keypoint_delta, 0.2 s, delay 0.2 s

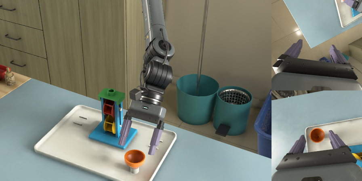R 4 700 785, -28 76 -59, -91 0 42, 80. L 365 506 709, -25 96 8, -43 -18 89, 94. Camera 786, 0 55 84, 100 0 0

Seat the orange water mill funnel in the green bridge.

R499507498499501501499501501 L500500500
